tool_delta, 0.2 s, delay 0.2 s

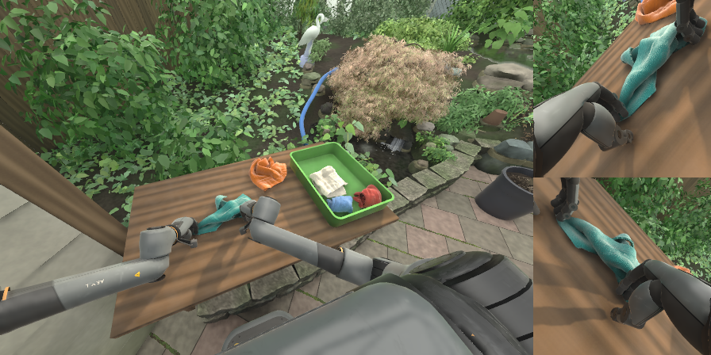R -70 661 367, 2 100 -3, -57 3 82, 25, tips 17 26 124, 25 67 125, 6 68 125, -14 68 121. L -288 662 301, 0 100 -2, 7 -2 -100, 25, tips 17 -26 124, 25 -67 125, 6 -68 125, -14 -68 121. Base. Camera 681, 0 73 68, 100 0 0

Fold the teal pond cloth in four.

R501499494500500500502t500500500i500501500m500501500r500501500 L499501498499500500502t500501500i500499500m500500500r500499500 B500500500
